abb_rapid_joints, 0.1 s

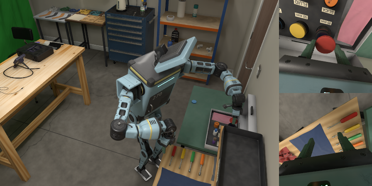R joints 102 56 -97 121 85 -83 53, 392 -245 978, 1 0 -100, -21 98 0, 70. L joints 98 50 -94 86 82 -79 64, 541 344 949, 8 4 -100, -47 88 -1, 57. Torso joints 491. Base. Camera 959 -985 2192, -58 51 -63, 66 75 0
T_ROB_R: MoveAbsJ [102.3,56.0,-96.6,121.2,84.7,-83.4,53.2], vmax, fine, tool0;
T_ROB_R: g_MoveTo 69.5;
T_ROB_L: MoveAbsJ [97.7,50.4,-93.6,85.6,82.1,-78.7,64.3], vmax, fine, tool0;
T_ROB_L: g_MoveTo 56.9;
Set_torso [490.6];
Set_base [0.0,0.0,0.0];

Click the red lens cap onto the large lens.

T_ROB_R: MoveAbsJ [102.3,56.0,-96.6,121.3,84.7,-83.4,53.3], vmax, fine, tool0;
T_ROB_L: MoveAbsJ [97.5,48.9,-93.4,84.6,81.9,-78.7,64.8], vmax, fine, tool0;
T_ROB_L: g_MoveTo 48.6;
Set_base [0.1,-0.1,0.0];
